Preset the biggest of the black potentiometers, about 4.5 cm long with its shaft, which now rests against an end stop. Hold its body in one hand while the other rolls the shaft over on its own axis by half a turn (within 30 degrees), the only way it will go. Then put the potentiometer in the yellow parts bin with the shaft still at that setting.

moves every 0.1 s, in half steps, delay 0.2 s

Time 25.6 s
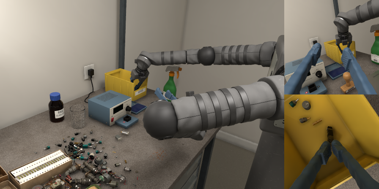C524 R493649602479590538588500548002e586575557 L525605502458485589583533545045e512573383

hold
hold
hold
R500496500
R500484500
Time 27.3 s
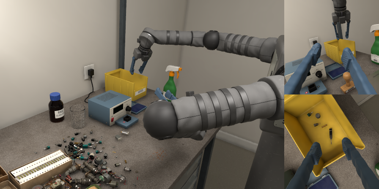C524 R495615598479590538588500548045e592555567 L525605502458485589583533545045e512573383

hold
hold
hold
hold
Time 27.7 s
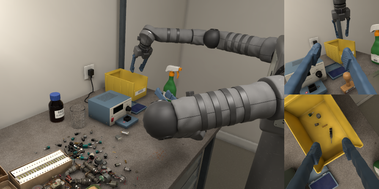C524 R495613598479590538588500548045e592554567 L525605502458485589583533545045e512573383

hold
hold
hold
hold
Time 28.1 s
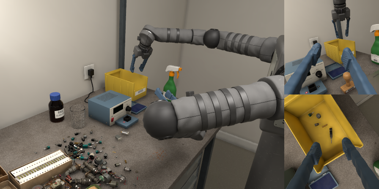C524 R495613598479590538588500548045e592554567 L525605502458485589583533545045e512573383

hold
hold
hold
hold
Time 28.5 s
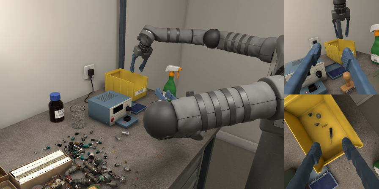C524 R495613598479590538588500548045e592554567 L525605502458485589583533545045e512573383

done
